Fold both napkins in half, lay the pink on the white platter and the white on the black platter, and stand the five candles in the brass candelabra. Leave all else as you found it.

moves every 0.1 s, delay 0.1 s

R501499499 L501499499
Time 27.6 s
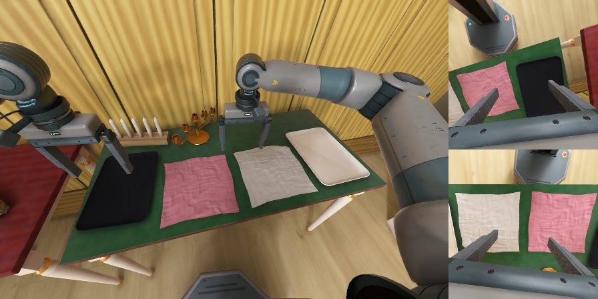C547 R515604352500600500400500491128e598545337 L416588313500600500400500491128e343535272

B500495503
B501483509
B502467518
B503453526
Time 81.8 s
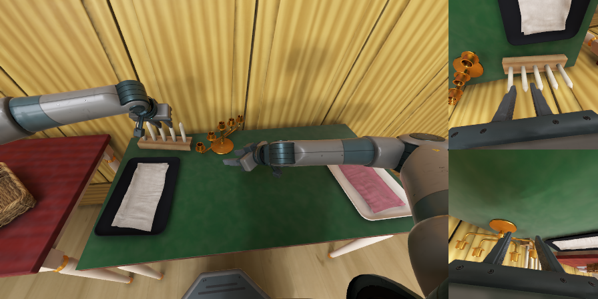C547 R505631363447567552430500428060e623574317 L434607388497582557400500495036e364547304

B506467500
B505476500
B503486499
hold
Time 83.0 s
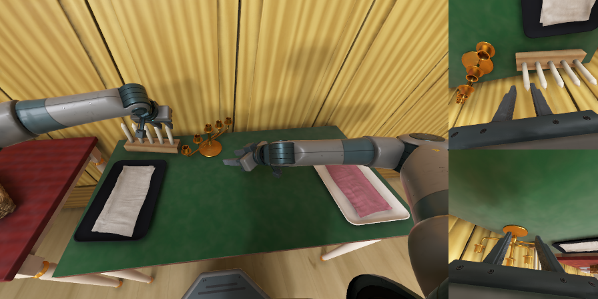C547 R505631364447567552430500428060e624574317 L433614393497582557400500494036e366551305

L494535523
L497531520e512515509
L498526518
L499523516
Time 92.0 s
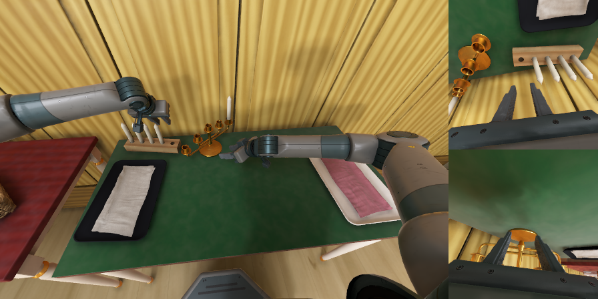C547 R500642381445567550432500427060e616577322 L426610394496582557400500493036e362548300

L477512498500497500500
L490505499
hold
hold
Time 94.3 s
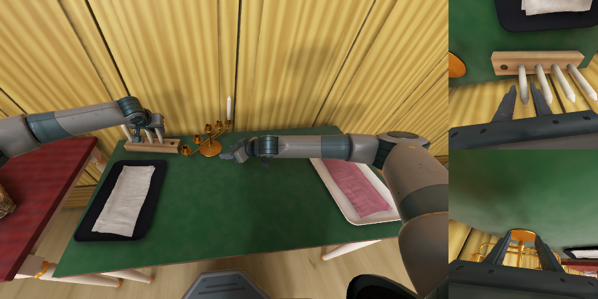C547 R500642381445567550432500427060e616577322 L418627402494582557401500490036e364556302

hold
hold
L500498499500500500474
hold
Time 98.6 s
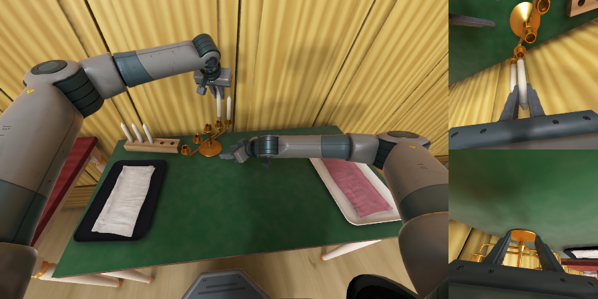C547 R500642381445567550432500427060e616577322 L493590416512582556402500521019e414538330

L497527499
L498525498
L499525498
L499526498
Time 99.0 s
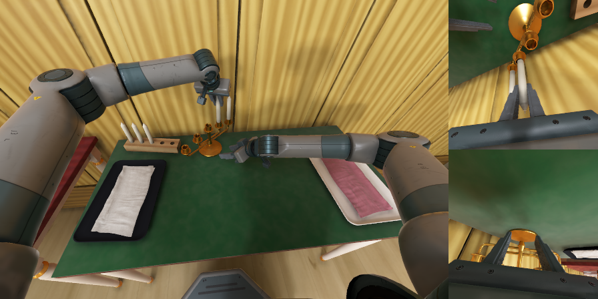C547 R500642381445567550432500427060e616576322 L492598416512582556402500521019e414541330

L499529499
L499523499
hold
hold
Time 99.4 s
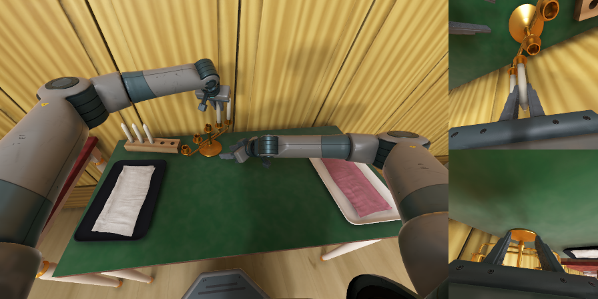C547 R500642382445567551432500427060e616577323 L492603417512581557402500521019e413546331

L498518500
hold
L498516500
L498509500
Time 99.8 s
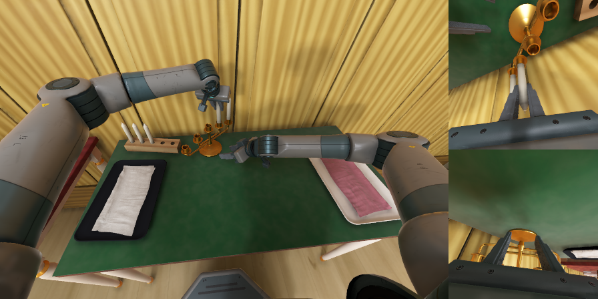C547 R500642382445567551432500427060e615577323 L492603417513581557402500521019e413546331

L498502500498500501517
L498501499
hold
L500493497
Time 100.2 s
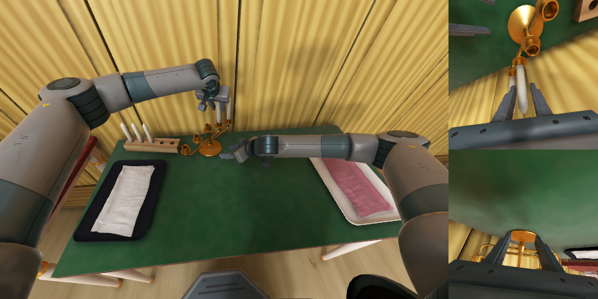C547 R500642381445567550432500427060e616576322 L492604416512582556402500521036e414545329

L499494495
L497489488
L495481477e486487496
L492469464e478478493
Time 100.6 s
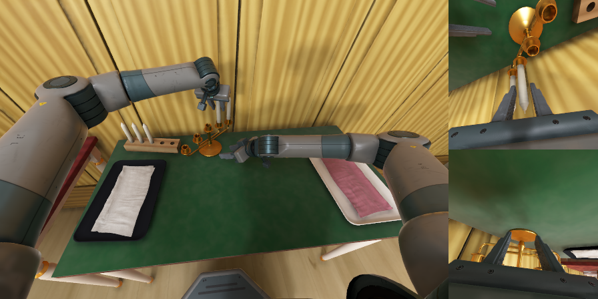C547 R500642381445567550432500427060e616576322 L491601413512582556402500521036e411543329

L487463455e472474490
L476468453500498500500
L463478457500496500500
L450492465500494500500
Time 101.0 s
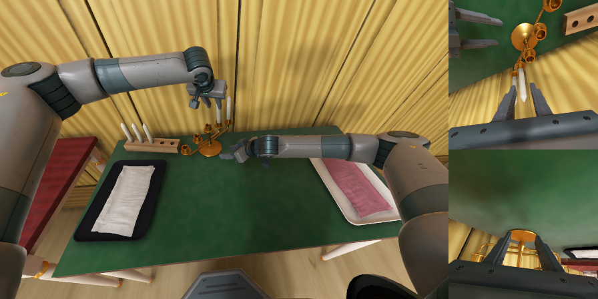C547 R500642381445567550432500427060e616576322 L485590398511582557402500519036e400535325

L441502472499493500500
L436508476499493500500e450506475
L435510477499492500500e450505472
L435510476500492500500e451504469
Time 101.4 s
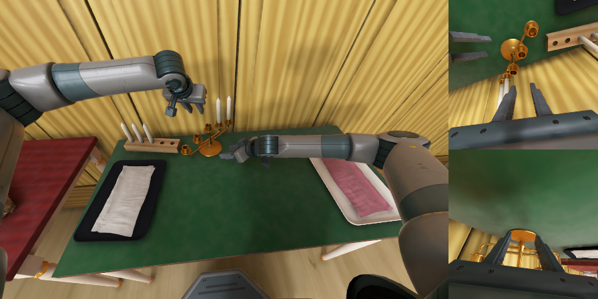C547 R500642381445567550432500427060e616577322 L465592389506582557401500511036e382537316

L436511476500492500500
L436511477499492500500
L435512480499492500500
L435514486499491500500
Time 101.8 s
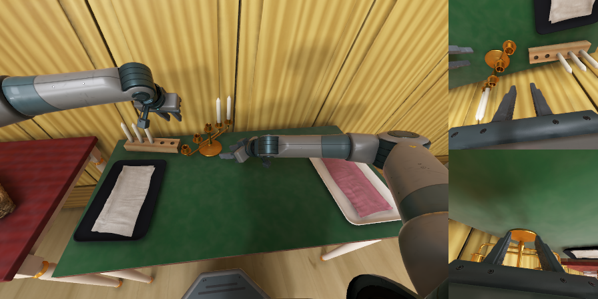C547 R500642381445567550432500427060e616576322 L443595382501582558400501502036e366539304

L436518493500491501500e468511468
L439523504500492501500e475511473
L443527515500493501500
L448530526500494500500
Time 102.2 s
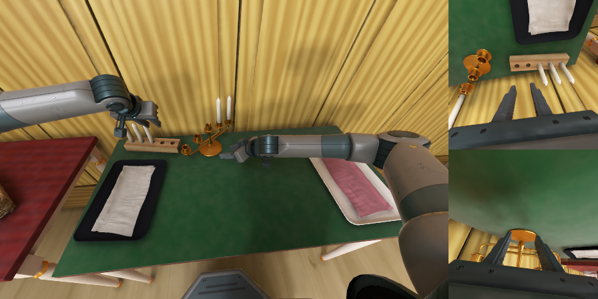C547 R500641381445567550432500427060e616576323 L421602382495582557400500492036e356543294

L454530532500495500500
L463526530500495500500
L473520523
L485511514
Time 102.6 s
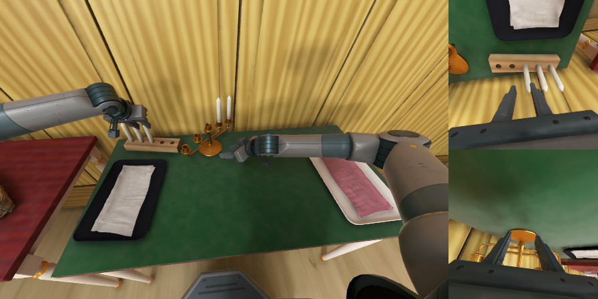C547 R500641381445567550432500427060e616576322 L407612392492582556401500486036e355548292

hold
hold
hold
hold
hold
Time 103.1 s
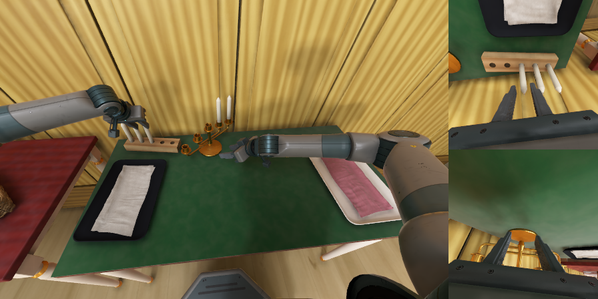C547 R500641381445567550432500427060e616576322 L405613394492582557401500486036e355549292

L501499499
L502499499
hold
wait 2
L501507505
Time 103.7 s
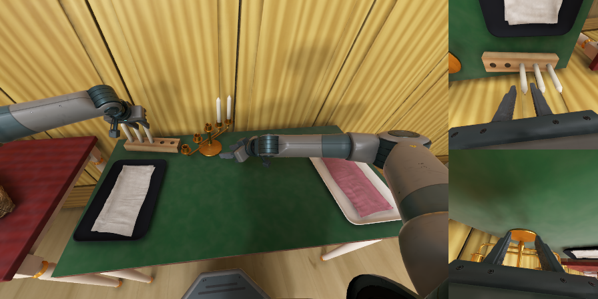C547 R500641381445567550432500427060e616576322 L406613394492582557401500486036e355549292

L500515511
L499522515e510509511
L498523515
L498521514
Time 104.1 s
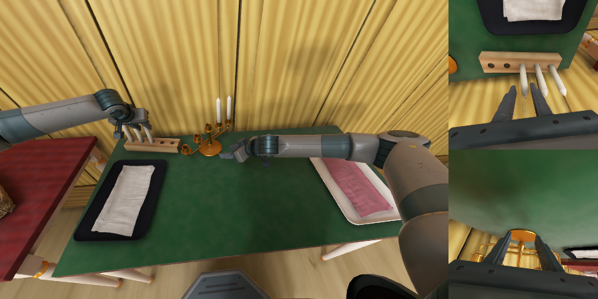C547 R500642381445567550432500427060e616577322 L405621399492582556401500486036e357553295

L498522513
L498519513
L499517512
L500511508
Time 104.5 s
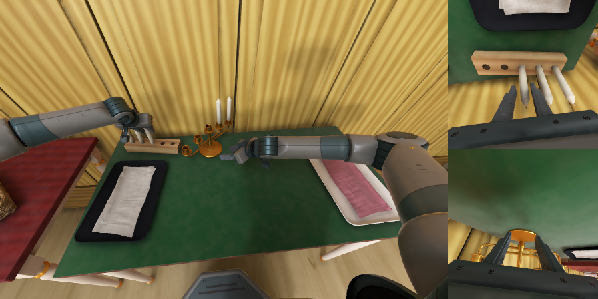C547 R500643381445567550432500427060e616577322 L405628403492582556401500486036e360556297

hold
hold
L500498499500499500474
hold
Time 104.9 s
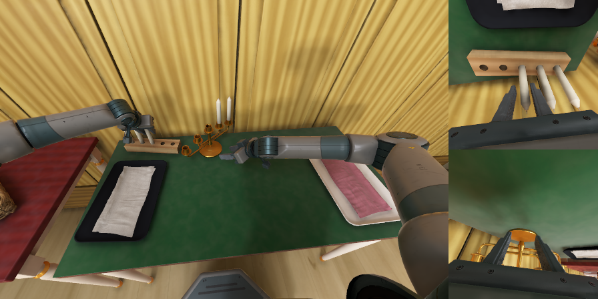C547 R500643381445567550432500427060e616577322 L405631405492582557401500486030e361558299

hold
hold
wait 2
L501484499
L501468499
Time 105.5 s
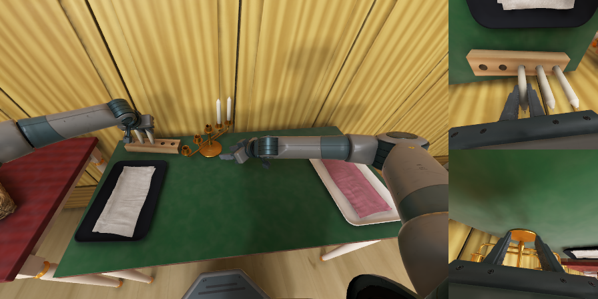C547 R500643381445567550432500427060e616577322 L404631405491582556401500485018e361558299

L504450499501501500500e499475502
L510442498
L524442496500503500500
L538447494500505500500
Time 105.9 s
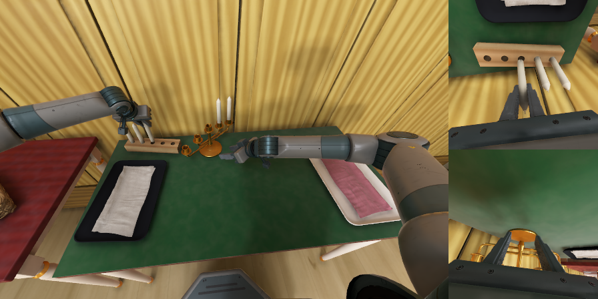C547 R500642381445567550432500427060e616577322 L406614405492582557401500486018e361548299

L548454494500506500500
L553457494500507500500e520477518
L554458494499507500500
L555458493500507500500
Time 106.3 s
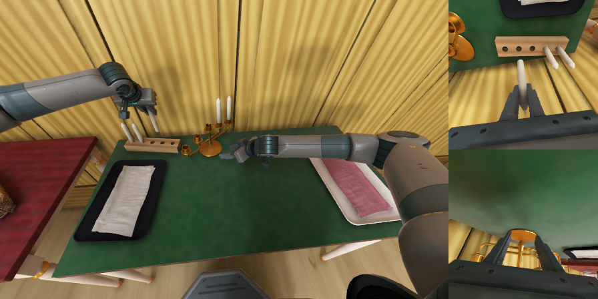C547 R500642381445567550432500427060e616576322 L420600403495582557400500492018e364542302

L557462492500507500500
L560468492500507500500
L564477492500507500500e534486524
L566485492500508500500e536488524
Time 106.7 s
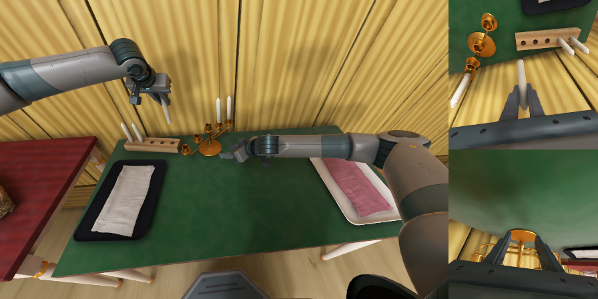C547 R500641381445567550432500427060e616576322 L442585401500582557400500501018e376533311

L567491492500509500500e538492524
L567496492500509499500e539496523
L566498493500509499500
L562499497500508499500
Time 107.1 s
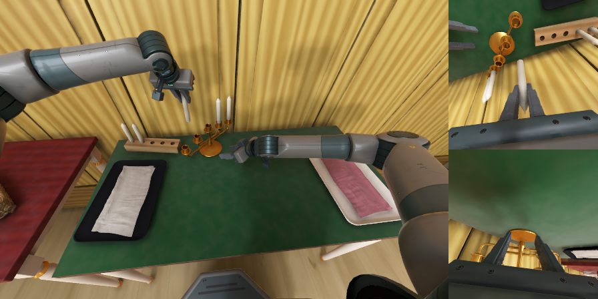C547 R500642381445567550432500427060e616577322 L465583399506582557401500511018e388531319

L548500507500506500500
L531501516
L514501515
L504500508
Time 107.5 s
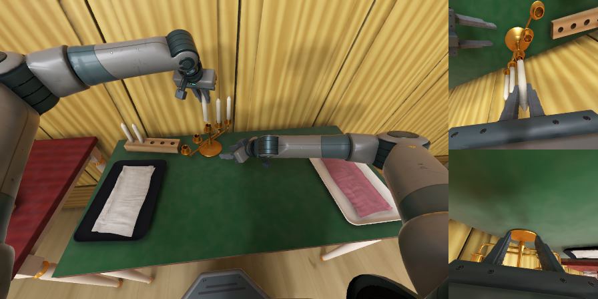C547 R500642381445567550432500427060e616577322 L480583401510582556402500517018e398531324

hold
hold
hold
hold
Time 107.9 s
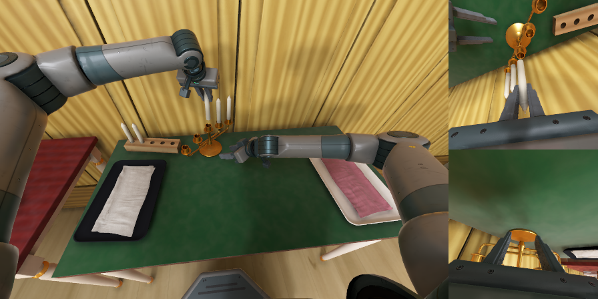C547 R500642381445567550432500427060e616577322 L481583403510582556402500518018e400532324

hold
L498499499
hold
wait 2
L499499499
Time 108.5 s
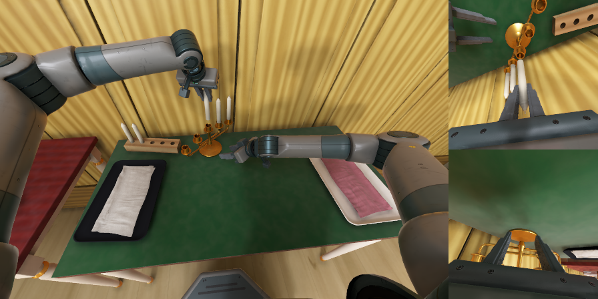C547 R500642381445567550432500427060e616577322 L481584403510582556402500518018e399532324

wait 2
L498510498
L498521498
L497528498e497517501
L498528499e498516501
L499525499e499515501
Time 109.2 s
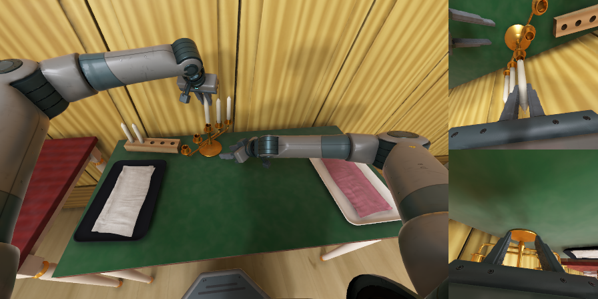C547 R500642381445567550432500427060e616577322 L480591403510582556402500517018e398536324

L500526498e502515502
L499526498
L499528499500500500500
L499521499
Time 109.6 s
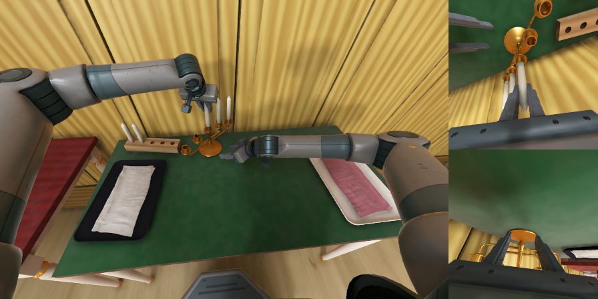C547 R500641381445567550432500427060e616576323 L480598403510582557402500518018e398540325

hold
hold
hold
hold
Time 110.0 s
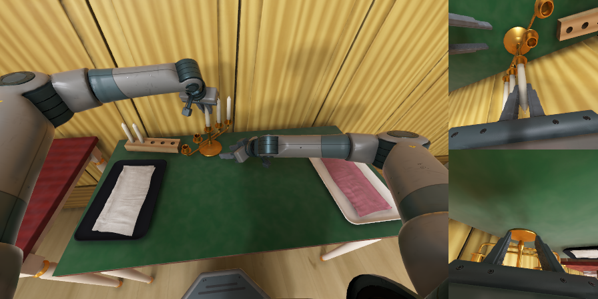C547 R500641382445567551432500427060e616577324 L480598404510581558402500518018e398540326

L499509500
L499502500499500500518
L499501500
hold
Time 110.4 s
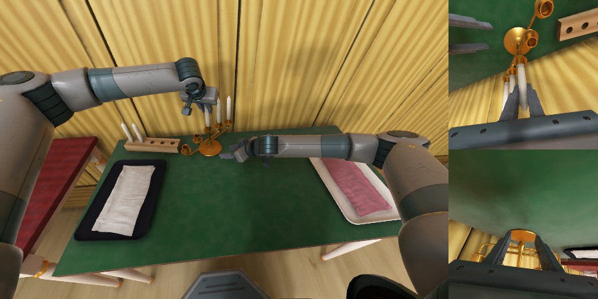C547 R500642381445567550432500427060e616576323 L480599403510582556402500518036e398541325

hold
L499494495
L497488487
L495480476
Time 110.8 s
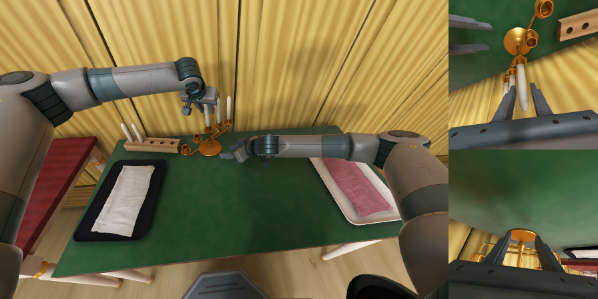C547 R500641381445567550432500427060e616576322 L480598403510582557402500518036e398540325

L493468463e484479491
L489462454e478474487
L476468455499497500500
L461481461499495500500
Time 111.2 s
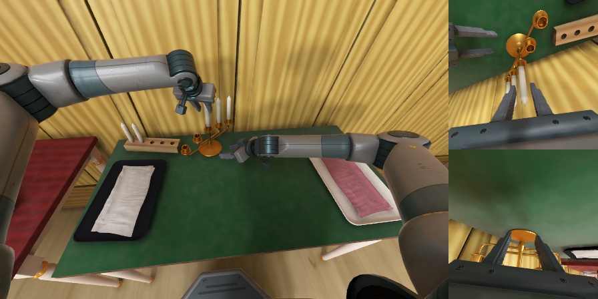C547 R500642381445567550432500427060e616577322 L477588390510581557402500518036e390532320

L446496472499493500500
L437506480499492500500e454505471
L432512484499491500500e453508468
L431513485499490500500
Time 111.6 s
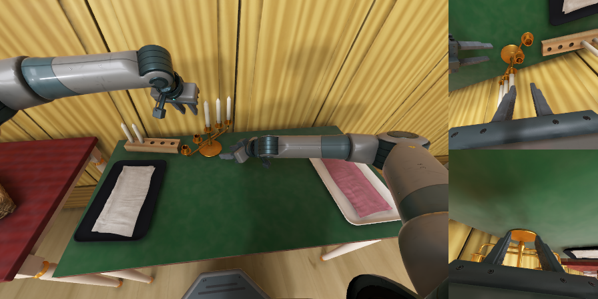C547 R500642381445567550432500427060e616577322 L460587381506582557400500510036e374533310

L432513485500490500500
L432513486500490501500
L432514489500490501500e463511463
L433516493500490501500e467511464
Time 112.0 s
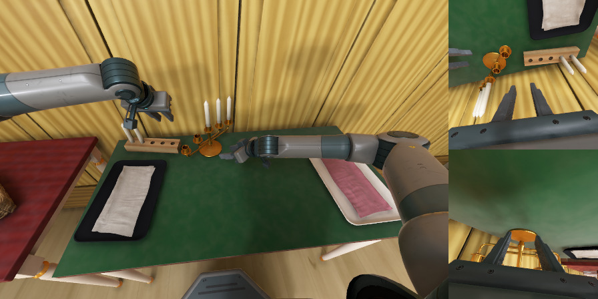C547 R500642381445567550432500427060e616577322 L436591377499582558400500498036e360537297

L435520500500490500500e472511467
L438524509500491500500
L443528520500492500500
L448530529500493501500
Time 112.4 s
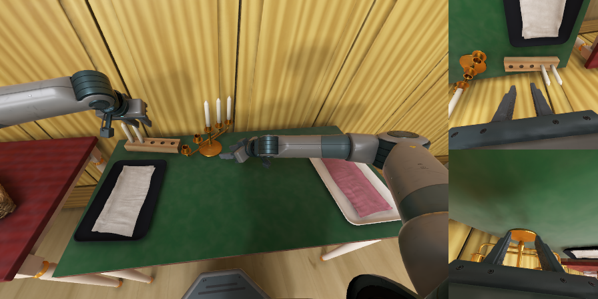C547 R500642381445567550432500427060e616577322 L414598378493582557401500487036e351541287

L454532535500494501500
L459532538500494500500
L467527534500495500500
L475521526501496500500
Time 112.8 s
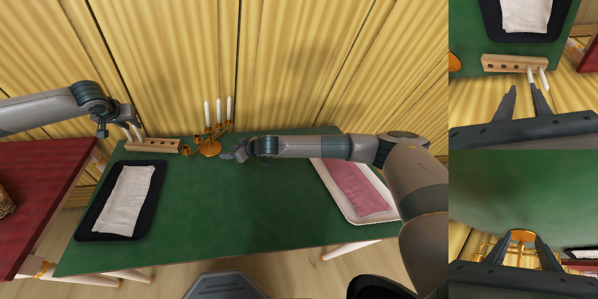C547 R500642381445567550432500427060e616577322 L398610389488582556402500479036e351547287

L486511515
hold
hold
hold
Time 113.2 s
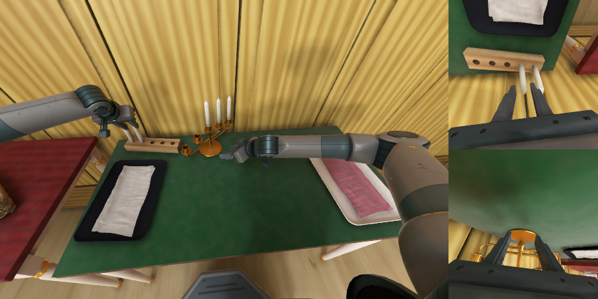C547 R500642381445567550432500427060e616577322 L393614395487582556403500477036e352549288

hold
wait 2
L502499499
hold
L502499500
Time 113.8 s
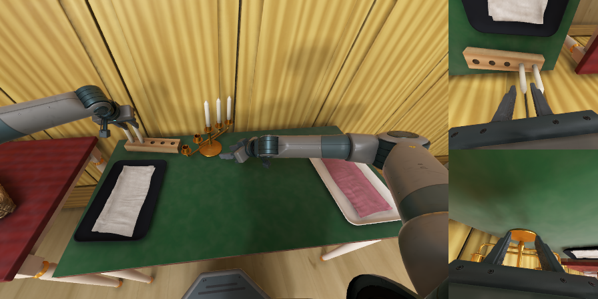C547 R500642381445567550432500427060e616577322 L393614395487582556403500477036e352549288

hold
hold
hold
L500507504e506501508
L499515510
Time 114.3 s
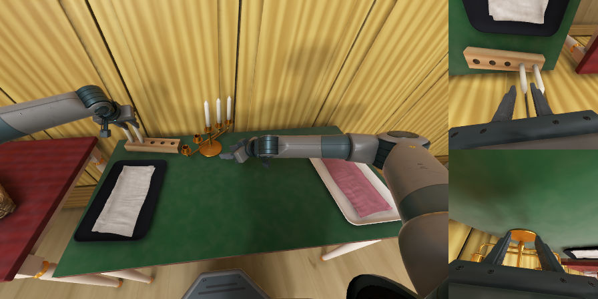C547 R500642381445567550432500427060e616577322 L393614395487582556403500477036e352549289

L498522514
L498523515
L497521515500500500500
L497520514
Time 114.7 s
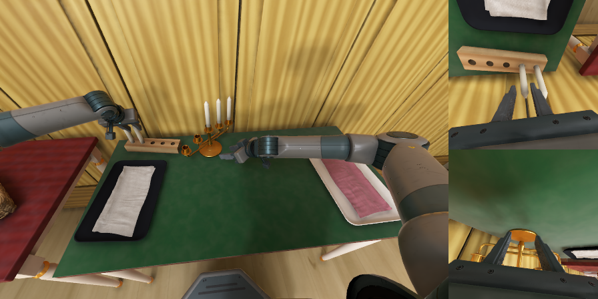C547 R500643381445567550432500427060e616577322 L392622400487582556403500477036e355553292

L498519513
L498517512
L498512508
hold
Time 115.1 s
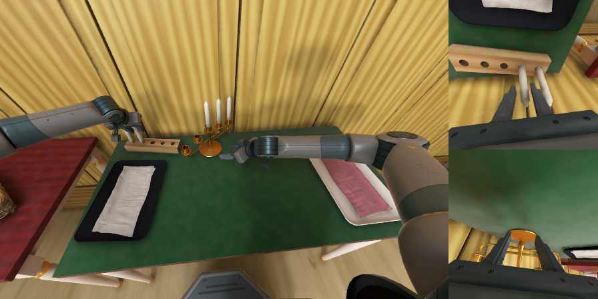C547 R500642381445567550432500427060e616577322 L391629405487582556403500477036e358557295

hold
L501498498500500500473
hold
hold
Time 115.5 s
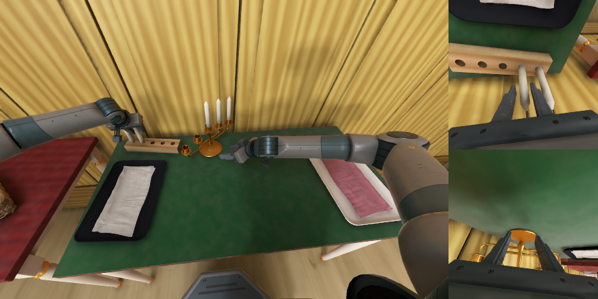C547 R500642381445567550432500427060e616577322 L391630405487582556403500477020e358557295

hold
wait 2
L501484499
L501469499e500484502
L504450498e498475500
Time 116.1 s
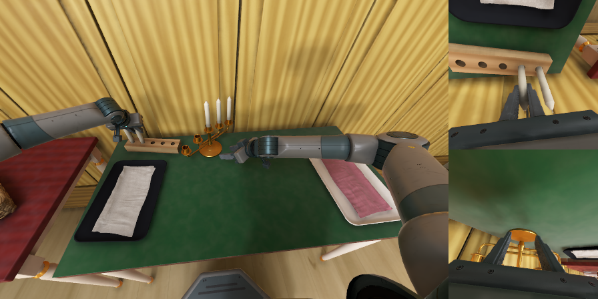C547 R500642381445567550432500427060e616577322 L391628405487582556403500477018e358555295

L510443496500501500500e500473502
L527447492500504500500e503478504
L543457487500506500500e507481508
L555467484500508500500e510484511
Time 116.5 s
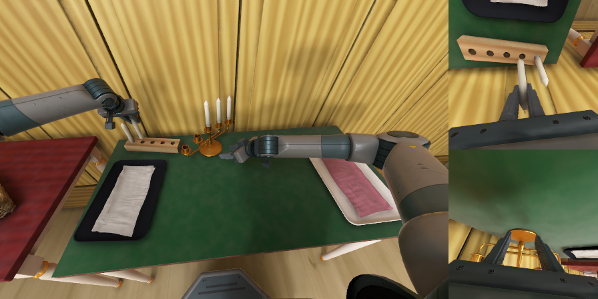C547 R500642381445567550432500427060e616577322 L396610404488582556402500479018e357546295

L559470483500508500500
L560471482500508500500
L560471482500508500500
L560472481500508500500e518485517
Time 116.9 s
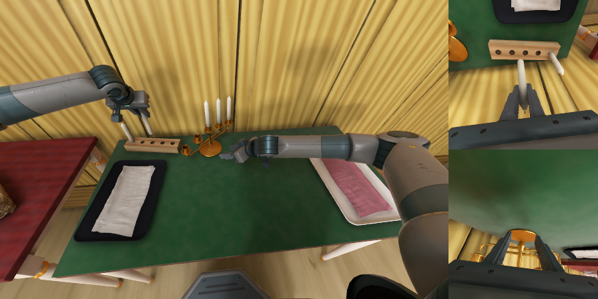C547 R500642381445567550432500427060e616577322 L416600398493582557401500488018e361541299

L560473482500509500500e520483518
L561475482500509500500
L562479481499509500500
L564484480499509500500
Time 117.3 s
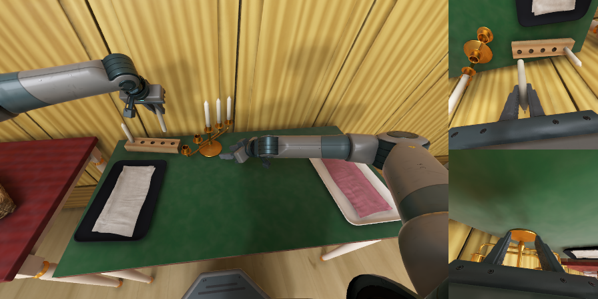C547 R500642381445567550432500427060e616577322 L434592393498582558400500497018e366537304

L564490481500509500500e531492523
L564494482500509500500e532494523
L560498486500509500500e532497522
L546499499e530500520
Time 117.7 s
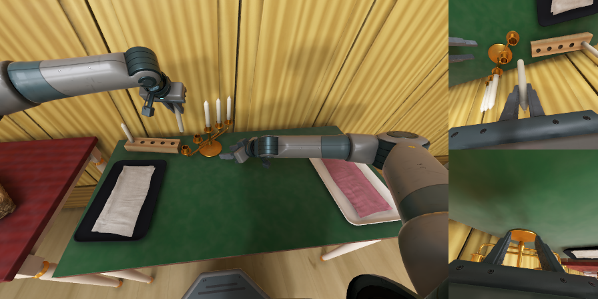C547 R500642381445567550432500427060e616577322 L458588387505582557400499509018e379532314

L530501511500504499500e524501515
L514501514e515501509
Le506503504
hold
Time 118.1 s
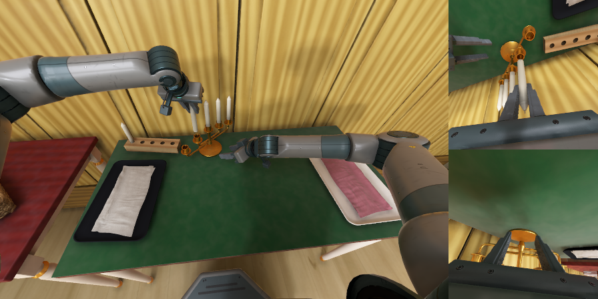C547 R500642381445567550432500427060e616577322 L468588389508582556401500514018e385532317

L499498499
R500499499
L499501499
L499510499
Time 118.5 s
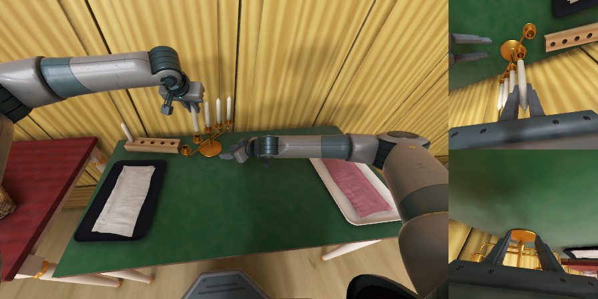C547 R500642381445567550432500427060e616577322 L469588390508582557401500514018e385533318

L498521499
L498527499
L498527500
L498525499
